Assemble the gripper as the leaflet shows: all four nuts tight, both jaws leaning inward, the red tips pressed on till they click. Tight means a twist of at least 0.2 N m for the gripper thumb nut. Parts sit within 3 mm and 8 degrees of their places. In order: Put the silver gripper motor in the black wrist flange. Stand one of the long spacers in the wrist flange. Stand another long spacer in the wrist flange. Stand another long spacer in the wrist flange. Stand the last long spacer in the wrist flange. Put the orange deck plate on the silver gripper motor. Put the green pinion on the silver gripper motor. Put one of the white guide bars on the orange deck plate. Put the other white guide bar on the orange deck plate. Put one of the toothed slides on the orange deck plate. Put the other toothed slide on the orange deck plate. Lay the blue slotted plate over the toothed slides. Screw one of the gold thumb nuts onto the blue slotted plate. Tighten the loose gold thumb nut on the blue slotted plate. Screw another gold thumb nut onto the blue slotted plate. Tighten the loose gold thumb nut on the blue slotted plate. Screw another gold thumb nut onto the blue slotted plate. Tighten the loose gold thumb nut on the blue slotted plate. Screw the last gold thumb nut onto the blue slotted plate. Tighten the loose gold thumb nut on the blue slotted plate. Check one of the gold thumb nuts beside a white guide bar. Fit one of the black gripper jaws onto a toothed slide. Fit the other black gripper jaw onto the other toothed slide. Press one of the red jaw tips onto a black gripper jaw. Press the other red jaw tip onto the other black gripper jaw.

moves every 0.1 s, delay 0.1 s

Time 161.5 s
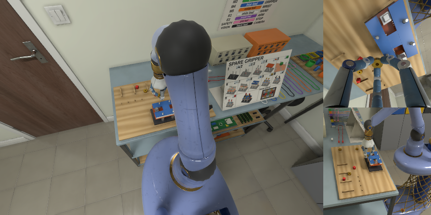C557 R499647364500600500440500420019t500483646i515509646m484509646e513533301 E485557

R498499488499484500500
R499500493499491500500
R500500497499496500500
hold
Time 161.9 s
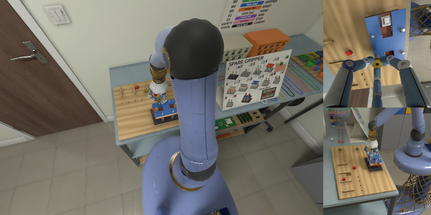C557 R498647360500600499458500409019t500483646i515509646m484509646e514532299 E485557

R500500499500499500500
hold
hold
hold
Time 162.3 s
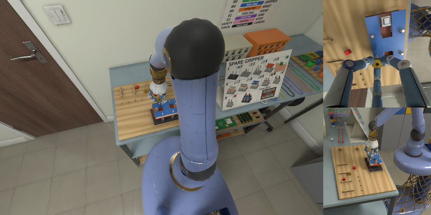C557 R498647359500600499460499409019t500483646i515509646m484509646e514531299 E485557

R500502501500501500500
R500506501
R500508500
R500507500
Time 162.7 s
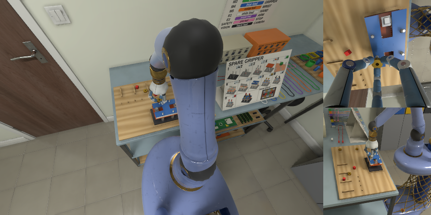C557 R498649360500600499459499409019t500483646i515509646m484509646e513532300 E485557

R500507500
R500507500e493502503
R500505500e494502502
R500504500
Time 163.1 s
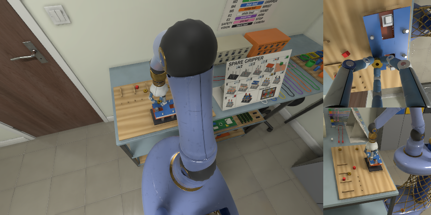C557 R498652360500600499459499409019t500483646i515509646m484509646e511533302 E485557

Rt500510496i488493494m514491492
Rt500509496i489494494m512492493
R500501500500500499500t500510495i487493493m513491492
hold
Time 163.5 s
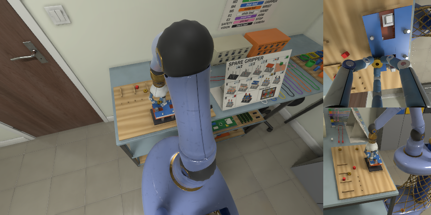C557 R498652360500600499459500409019t500483646i515508646m484509646e511533302 E485557

R500500500t500511495m514491492
R500500500500502500500t500513494i484492492m516490491
R500500500500514501500i484491491m517490490
R500500500501528501500
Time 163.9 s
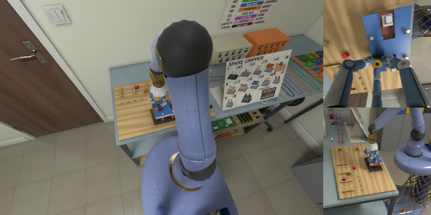C557 R498653360501600499455500411019t500483646i515508646m484509646e511533302 E485557

R500500499501540500500i483492491
R499500499500550500500t500513494m516489491
R499500500499554500500
R499500500500554500500e488503497
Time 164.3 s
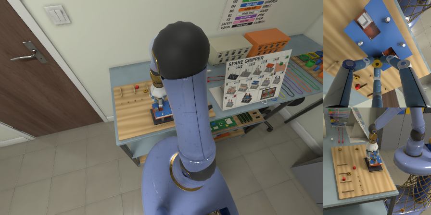C557 R498653359500600500410500456019t500483646i516508646m484509646e508534301 E485557

R500500500500554500500
R500500500500554500500
R500500500500553500500e486503496
R500500500500555500500
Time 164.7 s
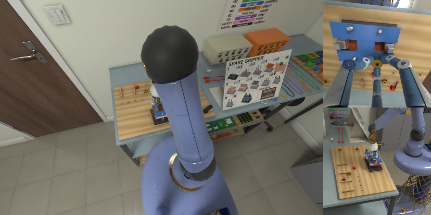C557 R498652359501600500407501536019t500483646i516508646m484509646e502535299 E485557

R500500500500555500500
R500500500500554500500
R500500500500553500500e483506495
R500500500500554500500
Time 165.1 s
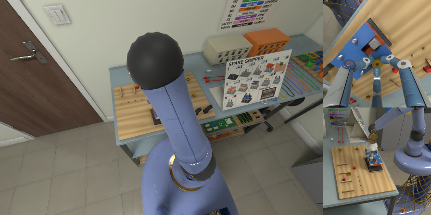C557 R498652359500600500464501593019t500483646i516508646m484509646e496537297 E485557

R500500500500554500500
R500500500500553500500e480509495
R500500500500554500500
R500500500500554500500
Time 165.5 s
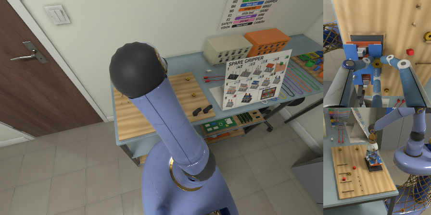C557 R498652360500600500544500590019t500483646i515508646m484509646e488541295 E485557

R500500500500554500500e477514494
R500500500500554499500
R500500500500554499500
R501500500500553500500
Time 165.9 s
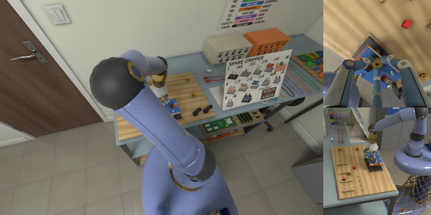C557 R498652360501600500596500529019t500483646i516508646m484509646e478547293 E485557

R501500499500545500500e481515497
R500500499500534500500
R500500499500519500500i482493491
R500500499500506500500
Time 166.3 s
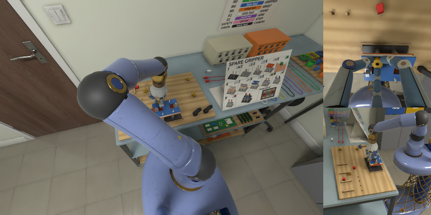C557 R498652360500600500595500469019t500483646i516508646m485509646e472552292 E485557

Rt500512495i483494492m514490492
Rt500513494i482493491m516489491
Rt500510495i486495493m512491493
Rt500504498i495498498m504497498
Rt500499500i501500500m499500500
Rt500499500i501501500m499501500
Rt500498500i501501500m498501500
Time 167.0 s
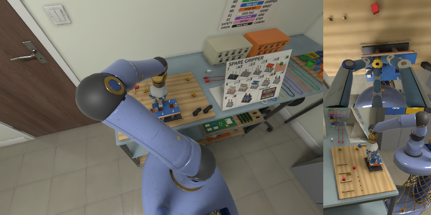C557 R498652360500600500594500467023t500481647i518509647m483510646e472552292 E485557

Rt500498500i501501500m498501500
Rt500498500i501501500
hold
R501499500500498500500
R501496500500486500500t500499500
R500494500500471500500i500501500
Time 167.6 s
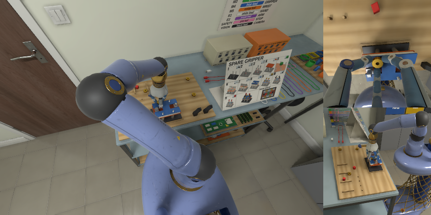C557 R498652359500600500596500471027t500479647i519510647m481511646e473551292 E485557

R500495500500458500500t500499500
R500498501500448500500t500499500m499500500e520484502
R500499501500445500500
R500500500500444500500
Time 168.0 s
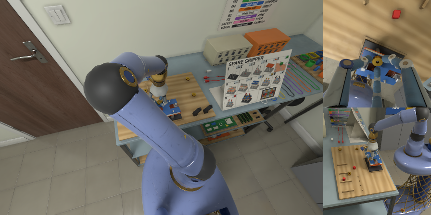C557 R498651360500600500593500538028t500478647i519511647m481511646e482544293 E485557

R501500500500444500500
R500499500500444500500e521488504
R500499500500444500500
R500500500500444500500
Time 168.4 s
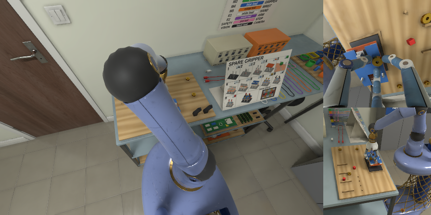C557 R498651359501600500532500595028t500477647i519511647m480511646e492538295 E485557

R500500500500445500500e518492505
R500499500500444500500
R500499500500444500500
R501500500500444500500e514496504
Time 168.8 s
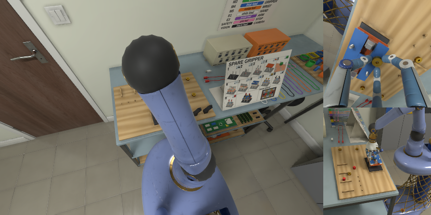C557 R498651359501600500450500587028t500477647i519511647m480511646e500535297 E485557

R500500500500444500500
R499500500500444500500
R500499500500443500500
R501500500500444500500
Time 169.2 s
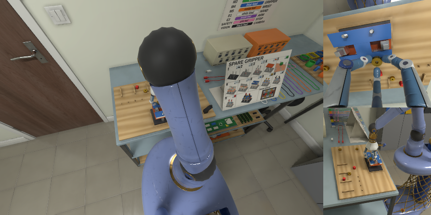C557 R498651359500600500402500518028t500477647i519511647m480511646e506534299 E485557

R500500500500445500500e508499503
R500500500500444500500
R500500500500444500500
R501500500500446500500
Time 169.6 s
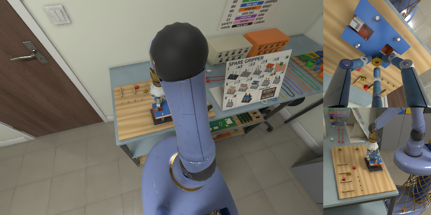C557 R498651359500600500422500437028t500477647i519511647m480511646e510533301 E485557

R500502500500454500500
R500504500500465500500
R500504500500480500500
hold
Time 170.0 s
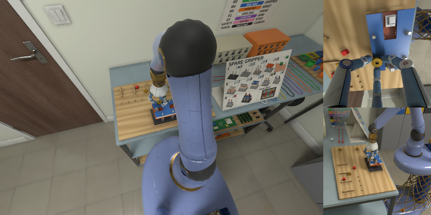C557 R498652359500600499473499404028t500477647i519511647m480511646e513533302 E485557

hold
hold
Rt500505500i495498500m504498500
hold
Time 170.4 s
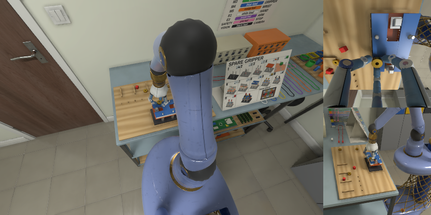C557 R498652359500600500476500403027t500479647i518510647m481511646e513533302 E485557

Rt500505500i495497500m504498500
Rt500500499i500499500m502499500
Rt500506497i493495496m506497497
Rt500511495i486492492m513493493
Rt500515493i481489489m517490490
hold
R500499500500507500500t500511495i485491492m514492493
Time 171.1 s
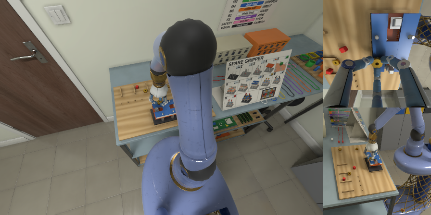C557 R498653359500600500475500403019t500482646i515509646m484509646e512533303 E485557

R500499500500521500500t500509496i488493493m511493494
R500499500500535500500e491501496
R500499500500546500500t500510496i487493493m512492494
R499499500500553500500t500511495i485492492m513491492
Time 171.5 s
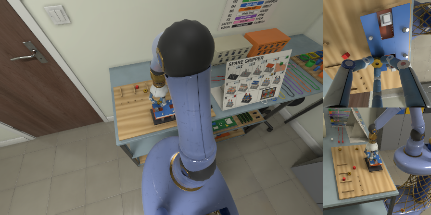C557 R498652359500600500441500420019t500482646i515509646m485509646e510533301 E485557

R500499500500555500500t500513494i483491490m515490491
R500499500500555500500t500514494i482491490m516490491
R500499500500555500500e487502496
R500499500500555500500
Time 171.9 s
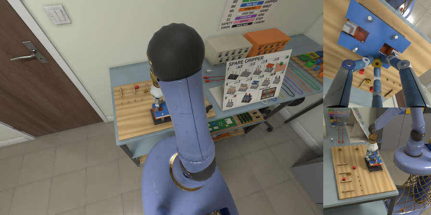C557 R498652359500600500401500490019t500483646i515509646m485509646e505534300 E485557

R500499500500555500500
R500499500500556500500
R500499500500555500500e484505496
R500499500500554500500
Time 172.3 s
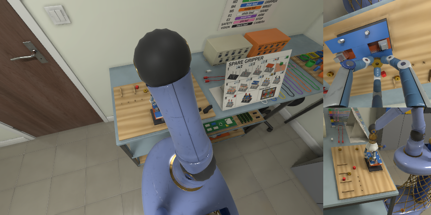C557 R498653359501600500426500568019t500483646i515509646m485509646e499536298 E485557

R500499500500554500500m515489491
R500499500500554501500e483507495
R500500500500554500500
R500499500500555500500
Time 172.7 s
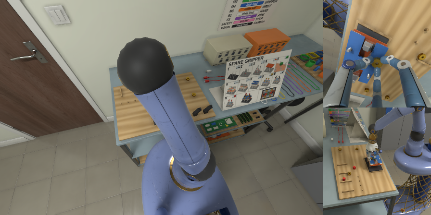C557 R498653360500600500500500600019t500483646i515509646m484509646e491539296 E485557

R500499499500555500500
R500500499500555500500e477513494
R500500500500554500500
R500499499500555500500
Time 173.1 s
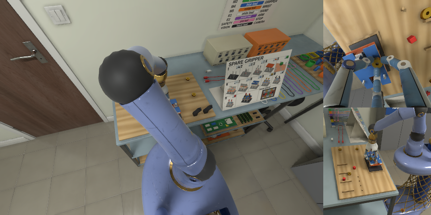C557 R498652360500600500574500567019t500483646i515509646m484509646e482544294 E485557

R500499499500555500500
R500500499500554499500e476519496
R500499499500554499500
R500499499500554500500e478521497
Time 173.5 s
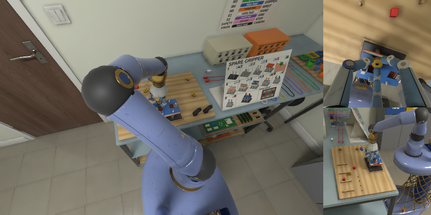C557 R498653360501600500599499489019t500483646i515509646m484509646e472552292 E485557

R501500499500555500500
R500500499500555500500
R500499499500555500500
R500499499500549500500e486520500
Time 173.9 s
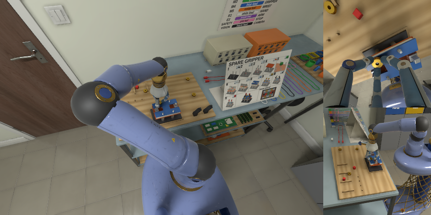C557 R498653360500600500559500419019t500483646i515509647m485509646e464561291 E485557

R500500499500541500500
R500500499500528500500
R500499500499512500500
hold
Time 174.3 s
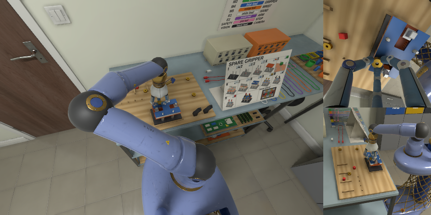C557 R498653360501600501510501400019t500483647i515509647m485509646e461566291 E485557

hold
Rt500509495i486494493m510491494
Rt500510495
Rt500505498i493497497m506495497
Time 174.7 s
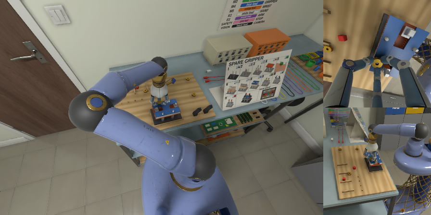C557 R498652360501600500510500400019t500482646i515509647m484509646e461565292 E485557

Rt500501500i500499500m501500500
Rt500499500i501500500m500501500
Rt500499500i501501500m499501500
Rt500499499i501501499m498501499
Rt500498499i502501499m498501499
Rt500498500m498501500
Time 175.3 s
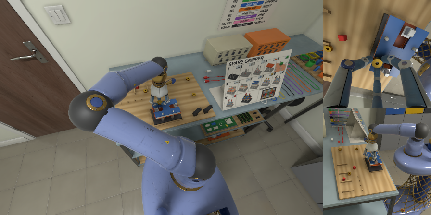C557 R498652360501600500510500400026t500479646i518510646m482511646e461565292 E485557

Rt500498500i502501500m499500500
R500499500500493500500
R500496500500480500500t500499500m499500500
R500495500500466500500e508487498
R501497500500454500500m499501501e512483498
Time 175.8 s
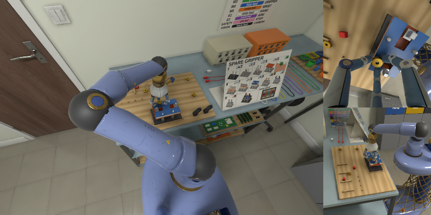C557 R498651360501600500530500405028t500477646i520511646m481511646e463562291 E485557

R501499500500448500500
R500499500500447500500
R500499500500445500500e518480501
R500500500500446500500
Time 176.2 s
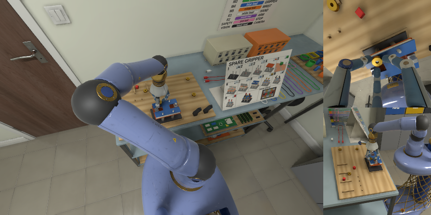C557 R498651360501600500589499454029t500477646i520511646m480512647e471553292 E485557

R500500500500446501500
R500499500500446501500e522481502
R500499500500446500500
R500500500500446500500
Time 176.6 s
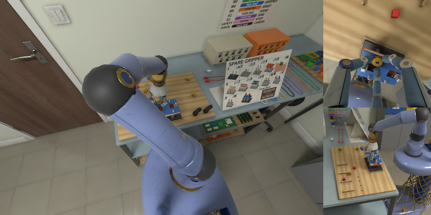C557 R498651360500600500594500534029t500477646i520511646m480512647e480545293 E485557

R500499500500447500500e522486504
R501499500500446500500
R500500500500445500500
R500500500500446500500e519490504
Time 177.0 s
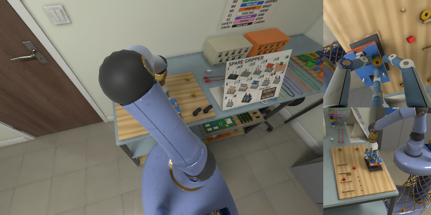C557 R498651360501600500539500592029t500477646i520511646m480512647e491539295 E485557

R500499500500447500500
R500500500500446500500
R501500500500447501500e516494504
R500499500500446500500
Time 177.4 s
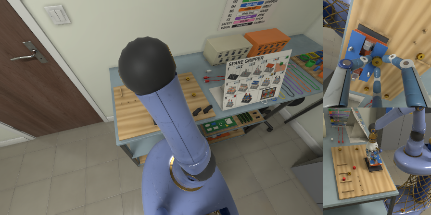C557 R498651360501600500459500591029t500477646i520511646m480512647e498536297 E485557

R500500499500446500500
R500500500500446500500
R500500500500446500500
R500499500500447500500
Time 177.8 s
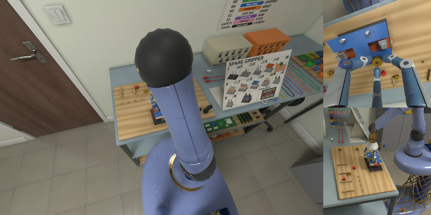C557 R498651359500600500405500532029t500477646i520511646m480512647e505534299 E485557

R501499500500446500500e508498503
R500500500500447500500
R500500500500446500500
R501500500500446500500
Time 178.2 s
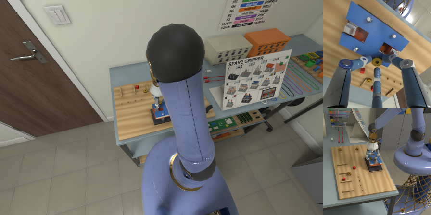C557 R498651359500600500412500453029t500477646i520511646m480512647e509533300 E485557

R500501500500451500500
R499504500500460500500
R500504500500474500500
R501502500500488500500
